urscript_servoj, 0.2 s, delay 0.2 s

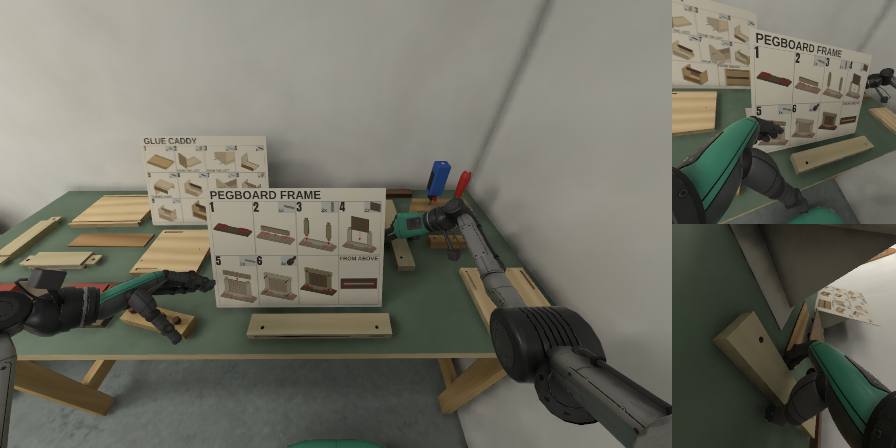R joints 45 11 -4 46 55 -69 -115, 649 -202 19, 52 1 -86, -2 100 0, 66, tips 15 6 125, 24 88 126, 6 87 125, -10 40 66, -22 39 59. L joints -13 16 35 123 74 -92 9, 336 275 141, -11 -74 -66, -99 6 9, 96, tips 15 12 123, 21 -106 124, 4 -106 125, -13 -107 122, -28 -104 102. Torso joints 344. Base. Head 0 39. Camera 102 0 559, 75 0 -66, 0 -100 0
servoj([0.7845, 0.1984, -0.0766, 0.8115, 0.9553, -1.2043, -2.0091]) # right
rq_move(79) # right
set_thumb([0.015, 0.006, 0.125]) # right
set_index([0.024, 0.088, 0.126]) # right
set_middle([0.006, 0.087, 0.125]) # right
set_ring([-0.010, 0.040, 0.066]) # right
set_little([-0.022, 0.039, 0.059]) # right
servoj([-0.2248, 0.2708, 0.6128, 2.1491, 1.2993, -1.6086, 0.1541]) # left
rq_move(0) # left
set_thumb([0.015, 0.012, 0.123]) # left
set_index([0.021, -0.106, 0.124]) # left
set_middle([0.004, -0.106, 0.125]) # left
set_ring([-0.013, -0.107, 0.122]) # left
set_little([-0.028, -0.104, 0.102]) # left
set_torso([0.344])
set_base([0.000, 0.000, 0.0000])
set_head([0.0020, 0.6801])

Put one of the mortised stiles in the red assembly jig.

servoj([0.7848, 0.1986, -0.0769, 0.8102, 0.9548, -1.2039, -2.0098]) # right
rq_move(109) # right
set_thumb([0.015, 0.011, 0.125]) # right
set_index([0.024, 0.082, 0.126]) # right
set_middle([0.006, 0.079, 0.125]) # right
set_little([-0.021, 0.039, 0.059]) # right
set_head([0.0031, 0.6799])
